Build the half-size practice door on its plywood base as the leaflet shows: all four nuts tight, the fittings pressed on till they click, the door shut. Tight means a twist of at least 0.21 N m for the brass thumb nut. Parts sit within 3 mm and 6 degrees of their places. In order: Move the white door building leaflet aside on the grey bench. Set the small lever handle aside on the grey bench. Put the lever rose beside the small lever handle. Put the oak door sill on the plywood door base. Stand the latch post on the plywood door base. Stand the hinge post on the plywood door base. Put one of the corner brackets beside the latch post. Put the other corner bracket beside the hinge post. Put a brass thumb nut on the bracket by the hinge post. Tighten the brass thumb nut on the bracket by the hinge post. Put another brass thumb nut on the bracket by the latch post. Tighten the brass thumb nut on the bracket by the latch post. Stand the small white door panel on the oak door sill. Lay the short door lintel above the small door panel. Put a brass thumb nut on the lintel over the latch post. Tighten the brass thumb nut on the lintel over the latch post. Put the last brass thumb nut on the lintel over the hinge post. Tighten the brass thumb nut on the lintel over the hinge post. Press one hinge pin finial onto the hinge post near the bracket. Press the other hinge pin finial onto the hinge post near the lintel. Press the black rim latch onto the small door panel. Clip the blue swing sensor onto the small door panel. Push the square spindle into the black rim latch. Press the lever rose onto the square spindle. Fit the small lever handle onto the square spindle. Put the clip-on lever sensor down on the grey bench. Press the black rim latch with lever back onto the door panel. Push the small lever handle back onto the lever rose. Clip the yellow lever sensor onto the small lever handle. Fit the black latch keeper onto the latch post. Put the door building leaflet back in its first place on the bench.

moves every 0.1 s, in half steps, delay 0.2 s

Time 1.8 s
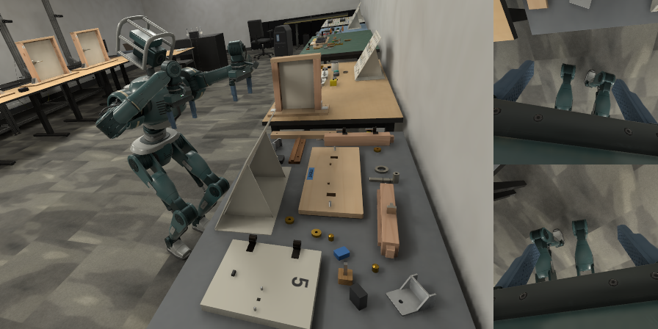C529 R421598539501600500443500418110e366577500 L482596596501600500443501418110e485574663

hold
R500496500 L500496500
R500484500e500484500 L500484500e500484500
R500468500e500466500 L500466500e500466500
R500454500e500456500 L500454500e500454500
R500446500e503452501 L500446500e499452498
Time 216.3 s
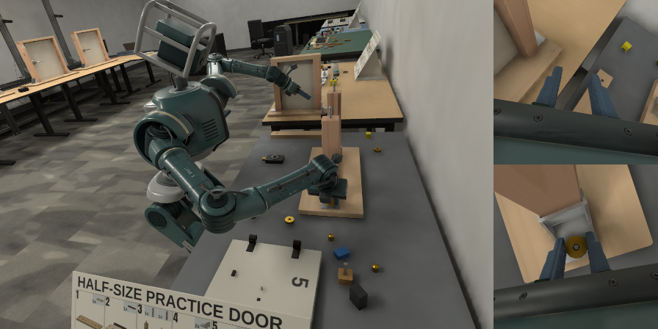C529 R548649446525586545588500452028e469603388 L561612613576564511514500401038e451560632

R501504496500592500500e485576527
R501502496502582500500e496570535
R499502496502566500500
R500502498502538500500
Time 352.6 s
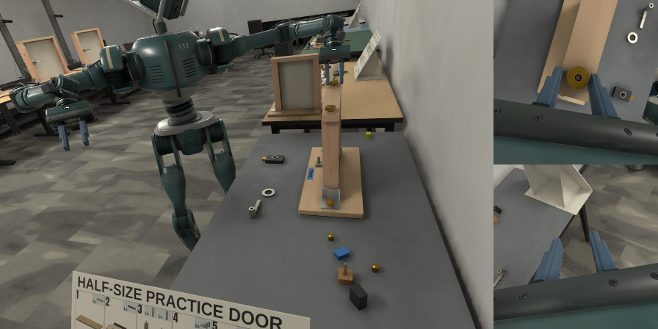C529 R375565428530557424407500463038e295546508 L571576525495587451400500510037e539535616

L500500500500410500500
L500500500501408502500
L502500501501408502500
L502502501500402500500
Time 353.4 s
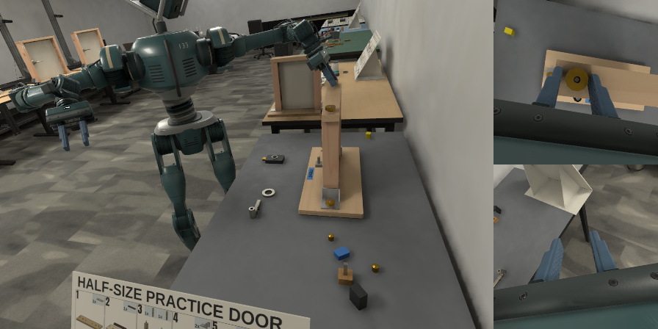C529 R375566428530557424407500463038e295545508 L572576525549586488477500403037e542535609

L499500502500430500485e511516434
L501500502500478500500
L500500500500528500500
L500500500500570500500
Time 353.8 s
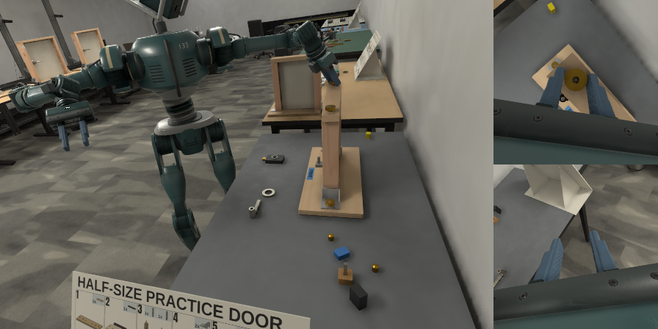C529 R375566428530557424407500463038e295545508 L572576526547586518536500407030e547540590

L502500499500596500500
L499500498500608500500e472472602
L498500499500612500490
L498500499500606500500
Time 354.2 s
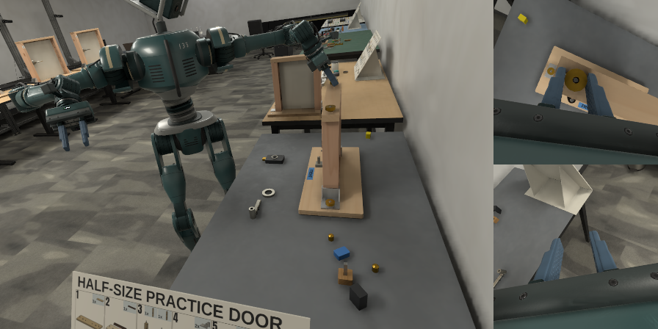C529 R375566428530557424407500463038e295545508 L572576525549586491482500402029e545537602

L498500501500598500500e473494556
L498500501500594500500
L501498502500590500500
L501498502500590500500
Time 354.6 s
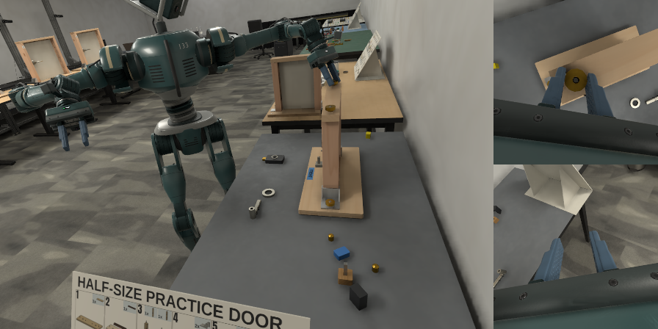C529 R375566428530557424407500463038e295545508 L572576524529587459419500442029e538533618

L501498502500592500500
L501500504500594500500
L501500504500600500500
L501500504500606500500
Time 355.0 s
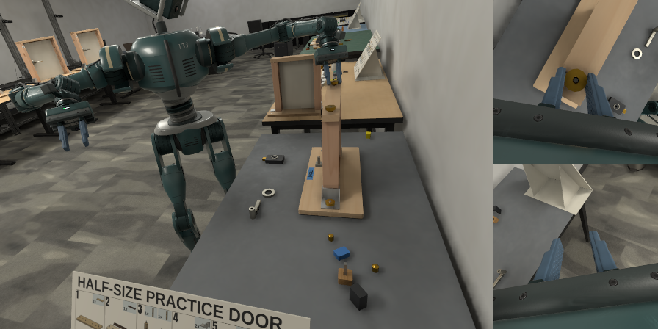C529 R375566428530557424407500463038e295545508 L571576524496587450400499506029e538534619

L502500506498610501500
L502500506498610501500
L502500506498596499500
L502500506499574498500
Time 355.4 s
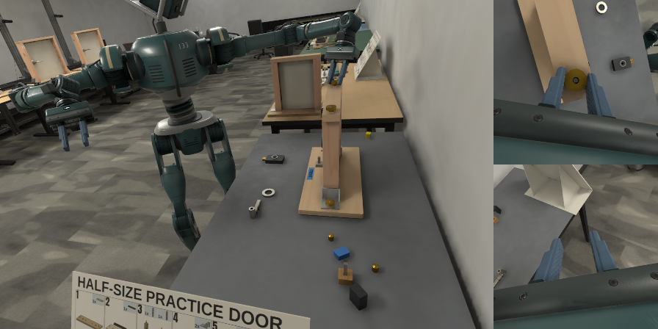C529 R375566428530557424407500463038e295545508 L571576525461586468434499575029e544537603

L501500504499546498500
L503500503500520500500
hold
hold
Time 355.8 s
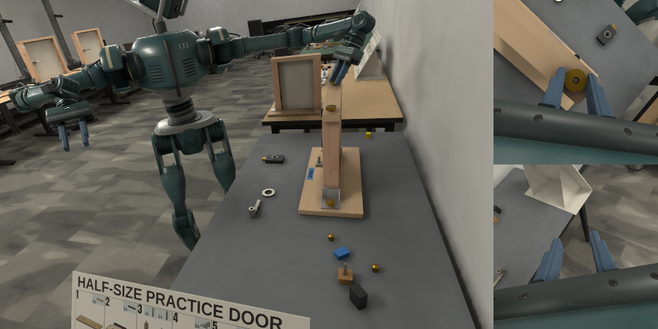C529 R375566428530557424407500463038e295545508 L570576525450586489476499597029e547539586

L502500501500496500515
L502500501499476498508
L502500499499452498500
L502500499500422500500
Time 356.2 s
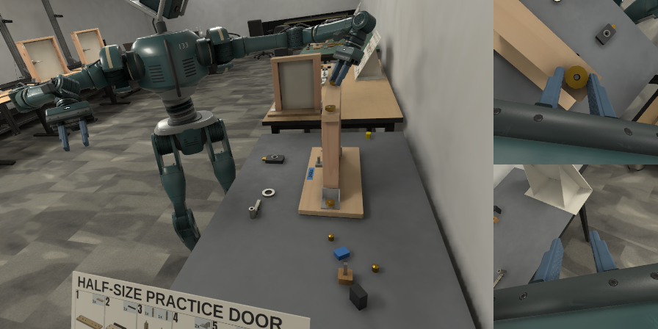C529 R375566428530557424407500463038e295545508 L571576525451586488474499596038e547540585

L501498498500400500500
L501498498500390500500e472484609
L501498498498390501500
L501498498498396501500
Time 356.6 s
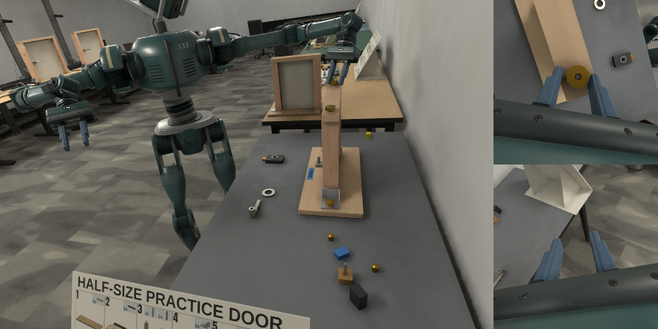C529 R375566428530557424407500463038e295545508 L571576525468587462423499564037e545537602

L502498499498400501500e473488556
L500498500499404502500
L500498500499410502500
L502502501501412502500
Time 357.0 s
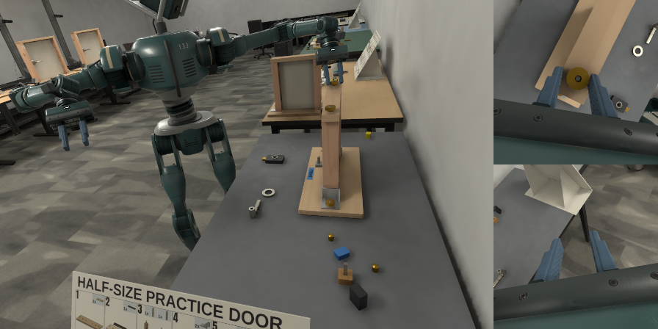C529 R375566428530557424407500463038e295546508 L572576525504586450400500492037e538534619

L502500501500408500500
L502500501500406500500
L502502501500400500500
L502502501501394502500
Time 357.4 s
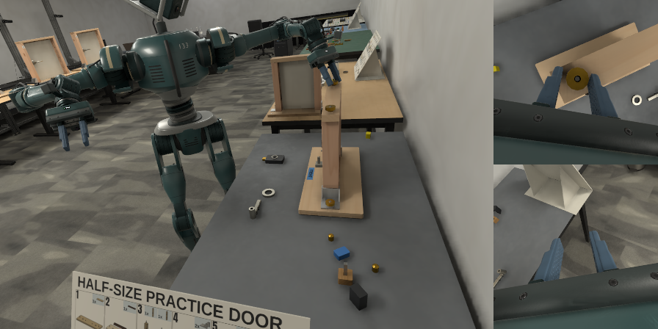C529 R375566428530557424407500463038e295546508 L572576525535586463427500431037e537532619

L502500501500390500500
L501500502500388500500
L499502502500406500500e520528408
L499502502502432499485
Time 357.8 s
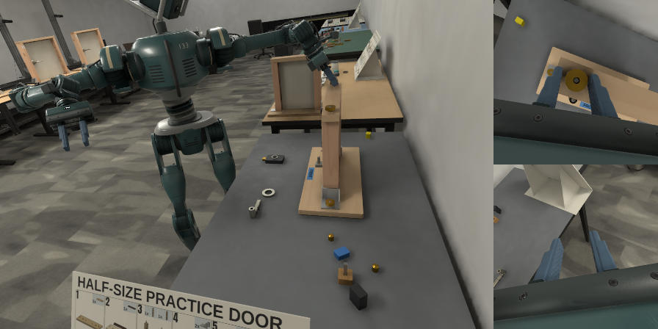C529 R375566428530557424407500463038e295546508 L572576525551586498497500400037e544537603

L499500502500478500500
L500500500500526500500
L502500499500568500500
L501500498500596500500
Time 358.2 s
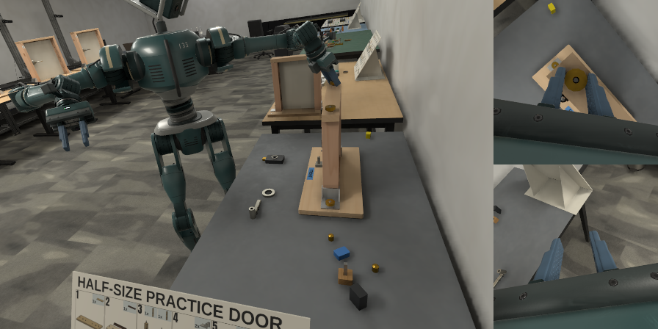C529 R375566428530557424407500463038e295545508 L572576526548586516531500405029e547541590

L499500498500610500500e473470604
L498498499500612500490
L498498501500606500500
L498498501500598500500
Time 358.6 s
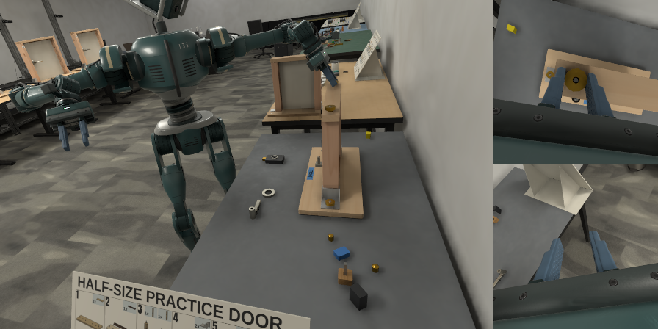C529 R375566428530557424407500463038e295545508 L572576525546586481462500408029e543535607

L498498501500592500500
L499498502500590500500e492506515
L501498502500590500500
L501498502500592500500
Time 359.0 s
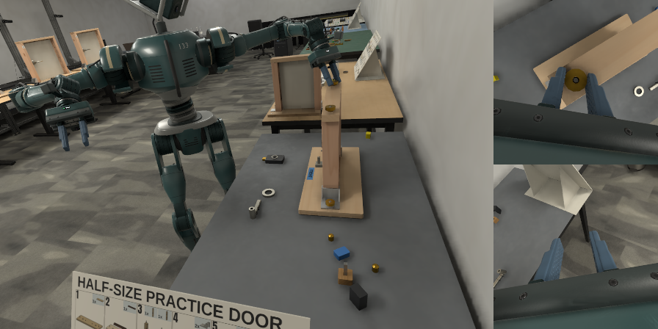C529 R375566428530557424407500463038e295545508 L572576524522587455410500456029e537532620

L501498504500594500500
L501498504500600500500
L501498504500606500500
L499498504500610500500
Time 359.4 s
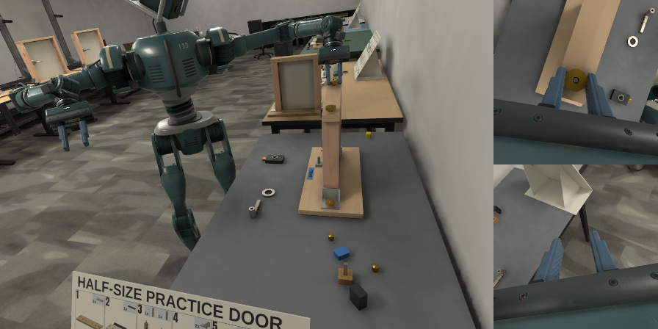C529 R375566428530557424407500463038e295546508 L571576524487587452403499524029e539534616

L500500506500612500500
L502500506498598501500
L502500506498574501500
L501500504500544500500e506500452
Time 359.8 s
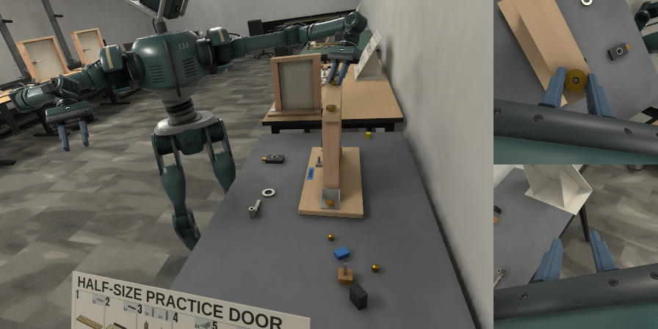C529 R375566428530557424407500463038e295546508 L571576525456586476451499587029e546538597

L503500503500518500500
hold
hold
L502500501500494500515
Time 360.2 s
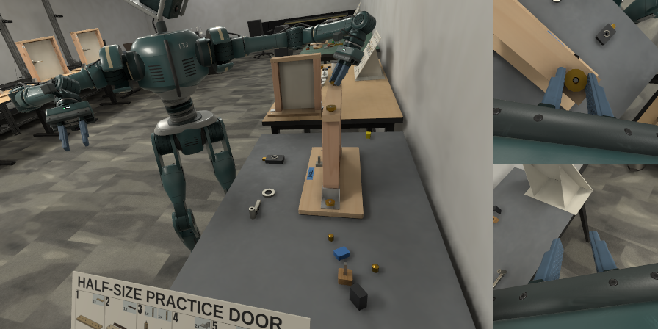C529 R375566428530557424407500463038e295545508 L570576525450586489477499597029e547539585

L502500501499476498508
L502500501499452498500
L500498500500422500500
L501498498500400500500
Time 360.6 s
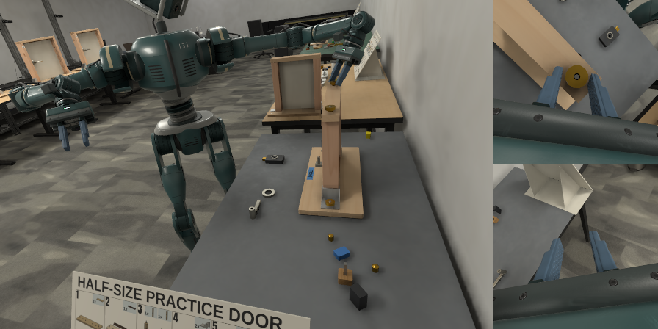C529 R376566428530557424407500463038e295545508 L571576525453586483465499594037e547539588

L501498498500390500500
L501498498501390502500e468486593
L501498498499396502500
L501498498498400501500
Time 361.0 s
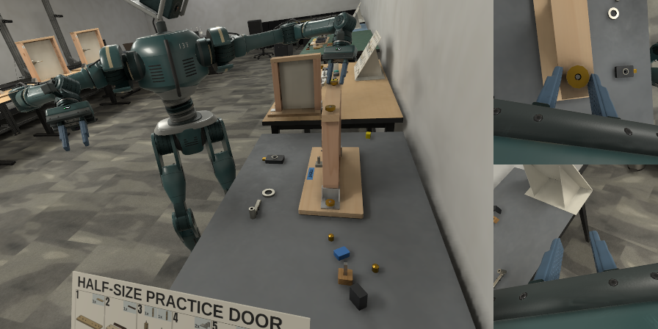C529 R375566428530557424407500463038e295545508 L571576525477587456411499546037e543536608

L500500500500406500500
L500500500500410500500e489492520
L502500501500410500500
L502500501498408501500
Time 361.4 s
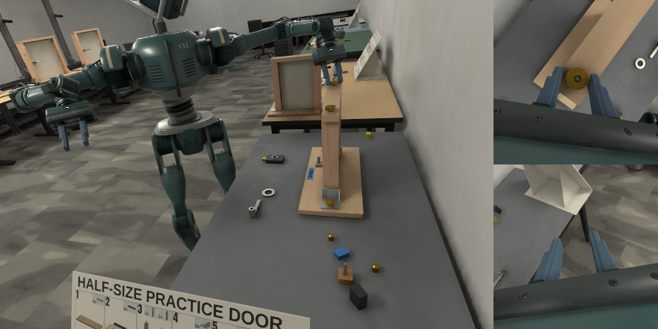C529 R375566428530557424407500463038e295546508 L572576525512587452403500476037e537532620

L501502502499406502500
L502502499501400502500
L502502501500394500500
L502502501500390500500
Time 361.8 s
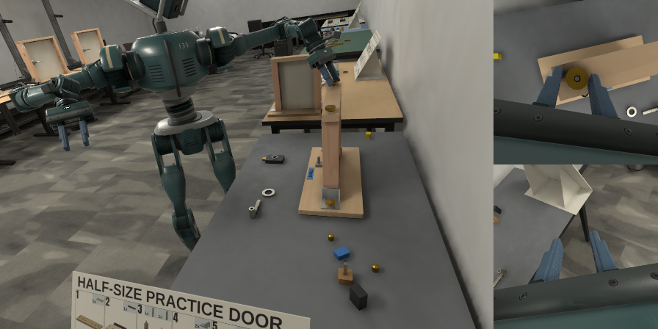C529 R375566428530557424407500463038e295545508 L572576525540587470441500420037e539532617

L501500504500390500500
L499500502500406500500
L499500502502430499485
L501500502502478499500
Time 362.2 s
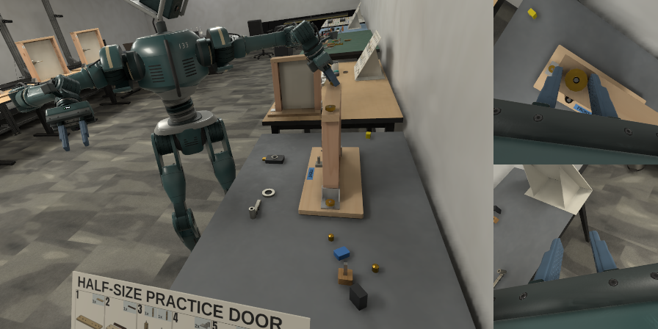C529 R375566428530557424407500463038e295545508 L572576526550586508516500401037e546538598

L500500500500528500500
L502500499498568501500
L502500499500596500500
L499500498500610500500e472464607
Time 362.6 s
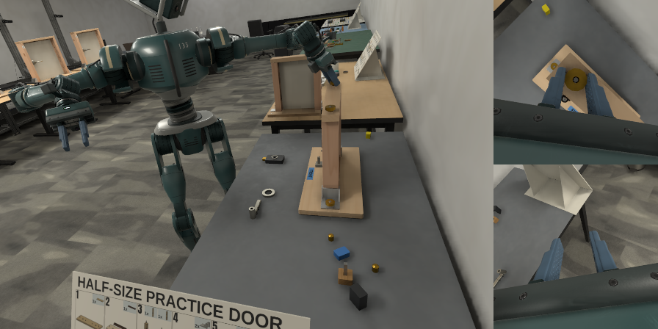C529 R375566428530557424407500463038e295545508 L572576525550586510520500402029e547540592

L498500501500612500490
L498500501500606500500
L498500501500600500500e471484557
L499500502500594500500
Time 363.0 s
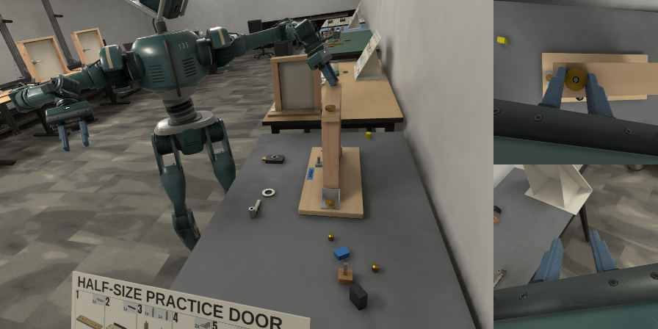C529 R375566428530557424407500463038e295545508 L572576525542586472445500417029e541533612

L501498502500590500500
L501498502500590500500
L501498504500592500500
L501498504500594500500
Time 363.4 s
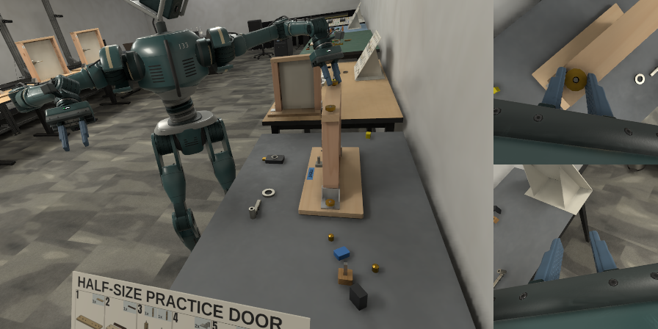C529 R375566428530557424407500463038e295545508 L571576524514587452404499471028e537531620

L501500504498600501500
L500500506498608499500
L500500506498612499500
L502500506499612498500
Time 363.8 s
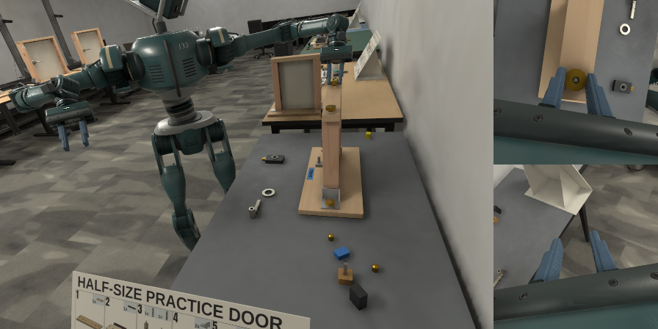C529 R375566428530557424407500463038e295545508 L571576524478586455409498542028e541534613

L504500505499596498500
L503500503498574499500
L501500504498546501500e505500453
hold
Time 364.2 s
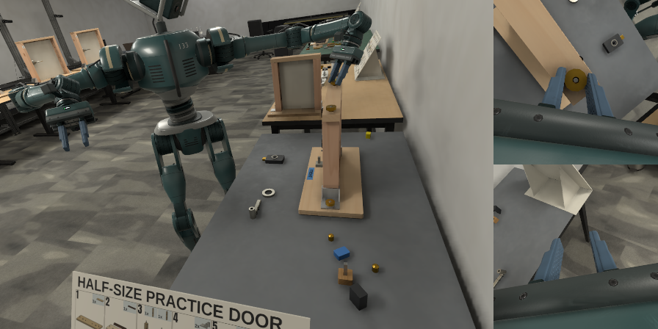C529 R375566428530557424407500463038e295545508 L571576525452586482463498593028e547539591

hold
hold
L502500501499496498515
L502500501499478498508
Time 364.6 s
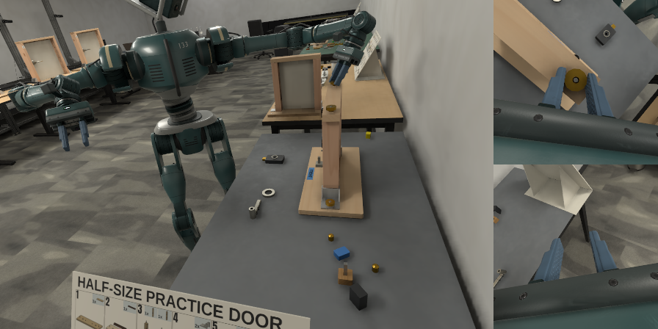C529 R375566428530557424407500463038e295545508 L570576525450586489476499597028e547539585

L502500499500452500500
L502500499500422500500
L501498498500400500500e479482604
L502498499500390500500e472484609
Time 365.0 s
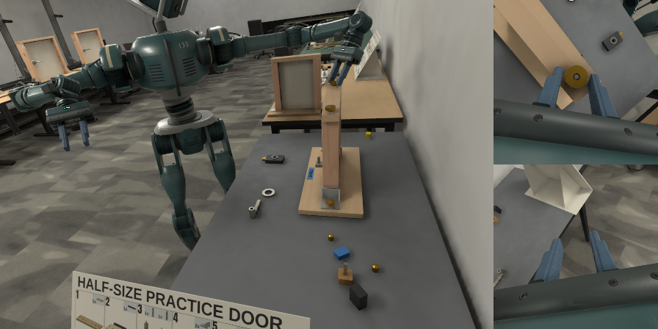C529 R375566428530557424407500463038e295545508 L571576525455586477453499588036e547539591

L501498498498390501500
L501498498498396501500
L502500499500400500500
L502498499500406500500
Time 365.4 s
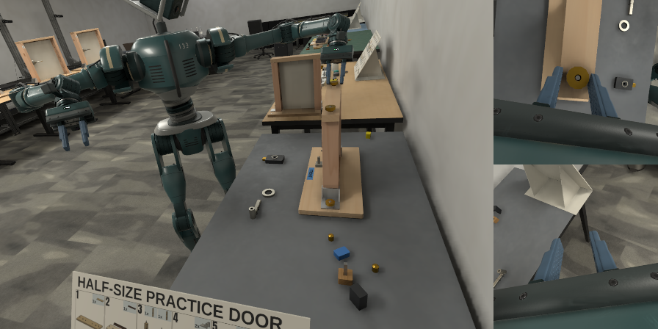C529 R375566428530557424407500463038e295546508 L571576525486587452404499528036e541535612

L502498499498410501500e490490516
L501500502499410502500
L501500502499408502500
L502502501500406500500
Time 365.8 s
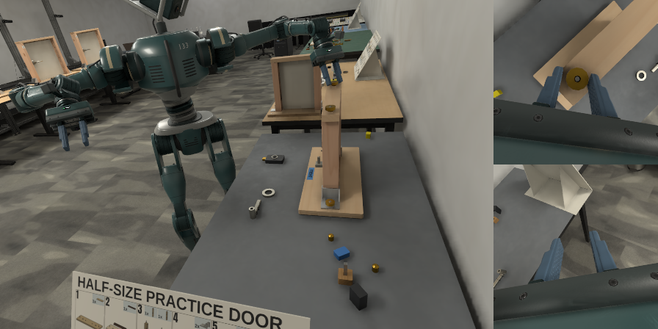C529 R375566428530557424407500463038e295546508 L572576525520587454408500460036e537531621

L502502501500400500500
L502502501500394500500
L502500501500390500500
L501500502500390500500
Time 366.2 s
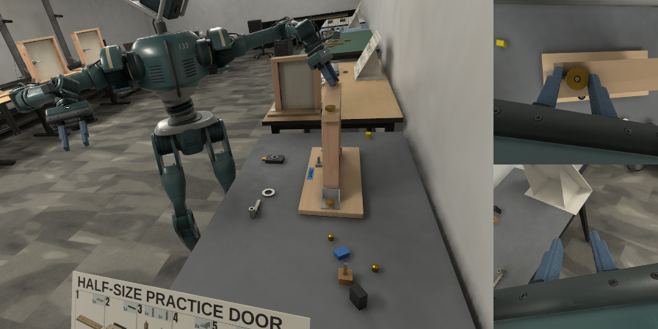C529 R375566428530557424407500463038e295546508 L572576525545586479457500410036e540532614

L499500502500406500500e520532406
L499500502500430500485
L501502502500478500500
L500500500500528500500
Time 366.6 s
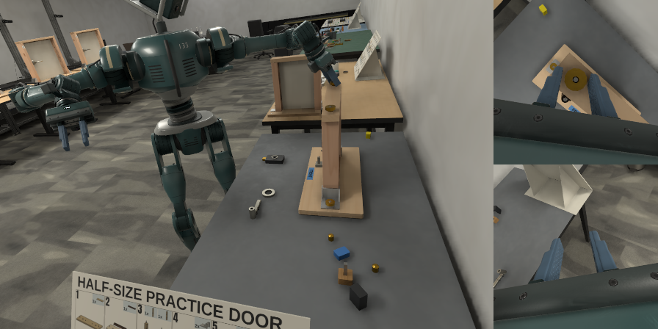C529 R375566428530557424407500463038e295545508 L572575526548586514529500404036e546540593

L502500499500570500500
L502500499500596500500
L499500498500608500492e472464602
L499500498500612500500
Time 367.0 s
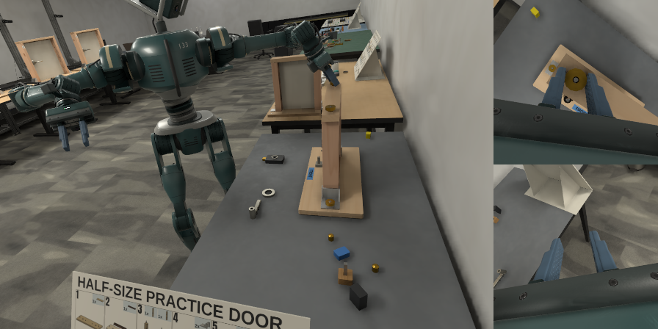C529 R375566428530557424407500463038e295545508 L572576525550586501502500400028e546539597

L498500501500606500500
L498500501500598500500
L499500502500594500500
L499500502500592500500e492506515
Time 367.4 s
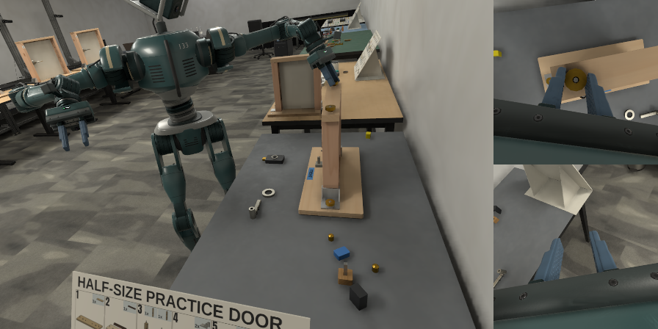C529 R375566428530557424407500463038e295545508 L572576525536587465430500428028e539532616

L501498504500590500500
L501498504500592500500
L501500504500594500500
L501500504500600500500
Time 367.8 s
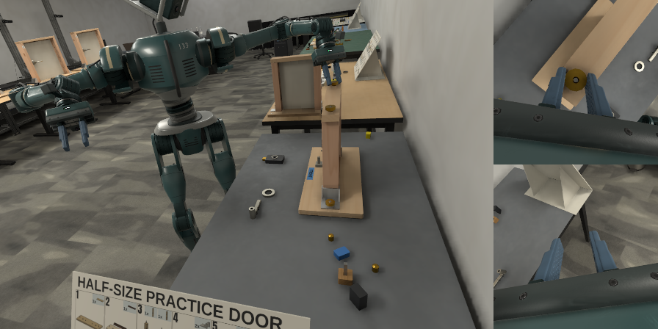C529 R375566428530557424407500463038e295546508 L571576524505587450401499489028e537532620

L502500506498606499500
L502500506498610499500
L502500506498610499500
L502500506499598498500
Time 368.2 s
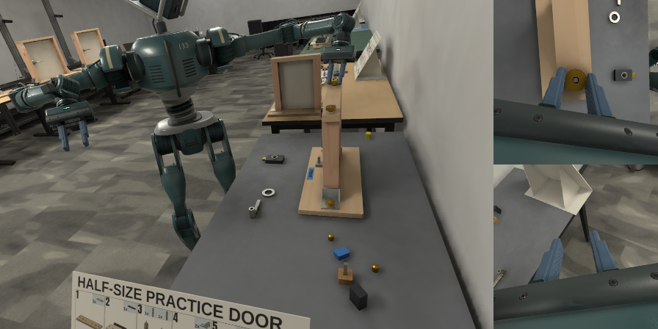C529 R375566428530557424407500463038e295546508 L571576524469586460420499560028e543536608

L502500506499574498500
L503500503498546501500
hold
hold
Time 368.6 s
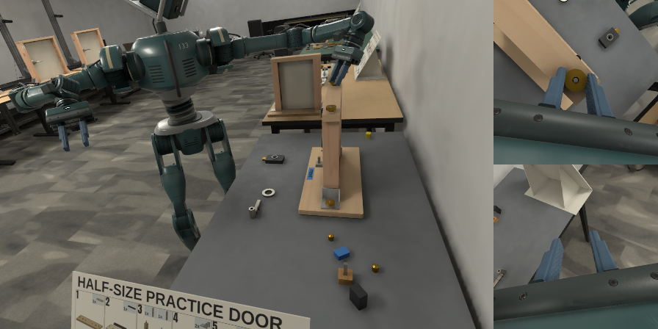C529 R375566428530557424407500463038e295546508 L570576525451586487472499596028e547540588

L502500501499496498515
L502500501499476498509
L502500499500452500500
L501500498500424500500
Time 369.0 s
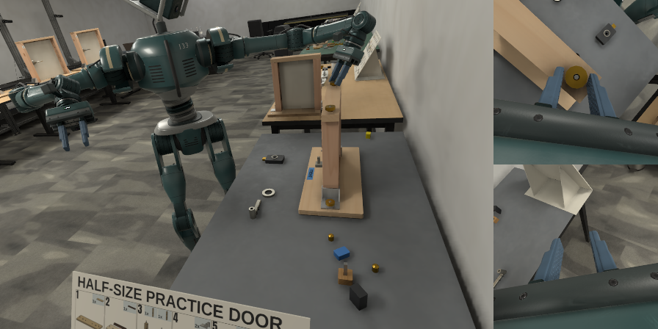C529 R375566428530557424407500463038e295546508 L571576525451586488474499596037e547541585

L501498498500400500500
L502498499500390500500e471472613
L502498499498390501500
L501498498498394501500
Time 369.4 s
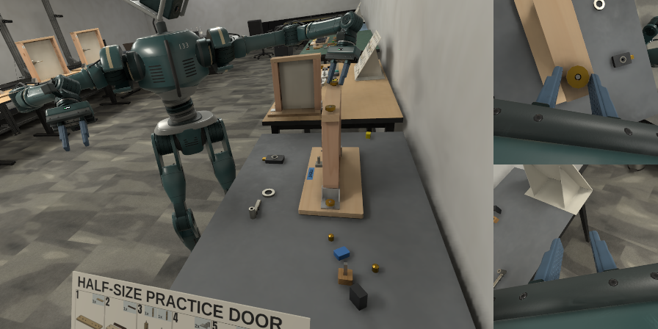C529 R375566428530557424407500463038e295546508 L571576525468587463423499564037e545537602

L500500500500400500500
L500498500500406500500e480488537
L502500499498410501500
L502500499498410501500
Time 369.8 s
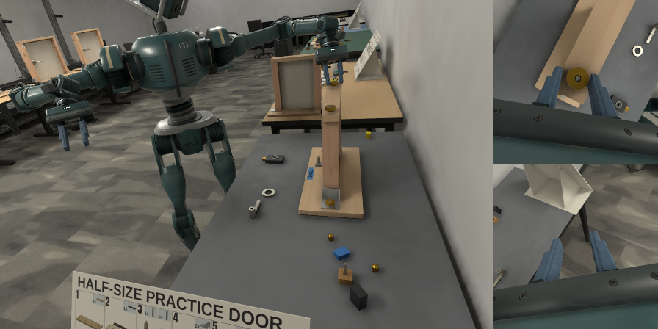C529 R375566428530557424407500463038e295545508 L572576525504587451400500492037e538532619

L502502501501410502500
L502500499501410502500
L502500501501404502500
L503502503500396500500
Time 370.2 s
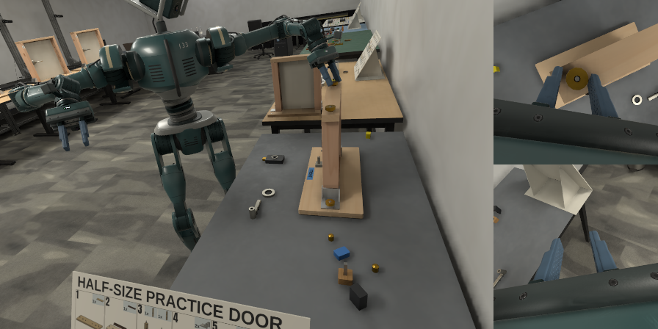C529 R375566428530557424407500463038e295545508 L572576525534587463427500432037e537530619

L501502502500390500500
L501500502500388500500
L501500502500404500500
L499500502502428499486
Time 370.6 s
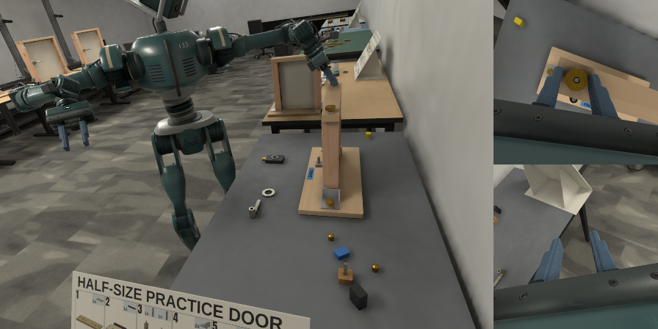C529 R375566428530557424407500463038e295545508 L572576525550587497495500400037e544536604

L499500502502472499500
L500500500500522500500
L502500499498566501500
L502500499498594501500
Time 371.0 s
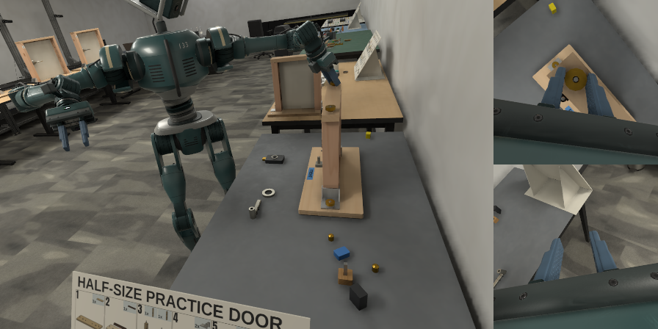C529 R375566428530557424407500463038e295545508 L572576525548586517532500405029e547542589

L500500500500608500493e472458602
L498500501499612498504
L500500500499606498500
L498500501500596500500
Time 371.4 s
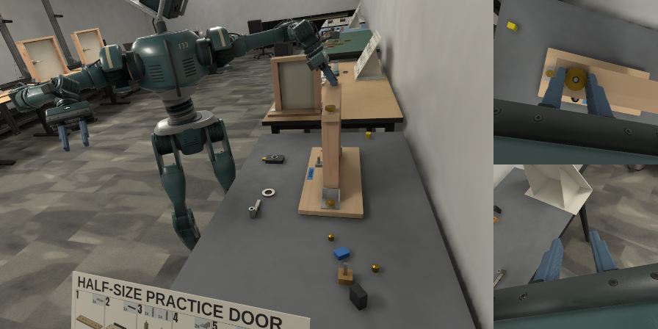C529 R375566428530557424407500463038e295545508 L572576525546587482464499407029e543534607

L499500502500590500500
L501498502499590498500e489504520
L501498502499590498500
L501498502499592498500
